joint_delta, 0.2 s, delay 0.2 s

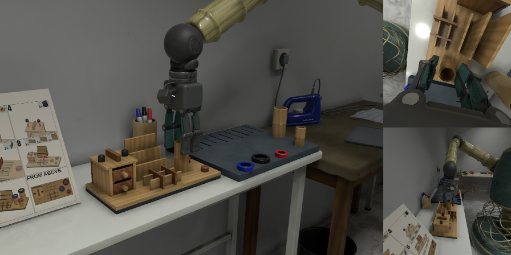R joints 119 8 60 106 -66 -61 0, 618 152 89, 1 0 -100, 99 -11 1, 48. Torso joints 410. Camera 20 766 377, 65 -71 -28, -73 -68 2

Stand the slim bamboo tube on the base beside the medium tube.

R502501502500503498498499
